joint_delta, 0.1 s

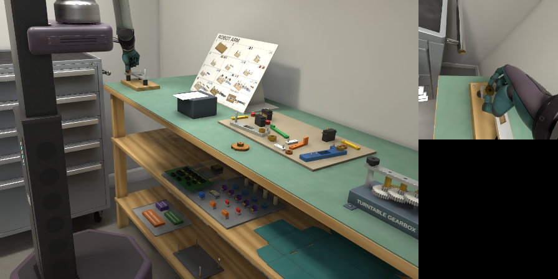R joints -48 69 5 81 -8 -6 0, 424 499 909, -1 0 -100, 55 84 0, 12, tips 14 27 107, 18 65 109, 6 45 63, -10 43 56, -22 42 51. Torso joints 878. Base. Camera -313 -1316 1301, 53 77 -36, 83 -55 4

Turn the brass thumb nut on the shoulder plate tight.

R387502372505635499579488t509525486i506475483m500500500r500499500l501500500 B500500500
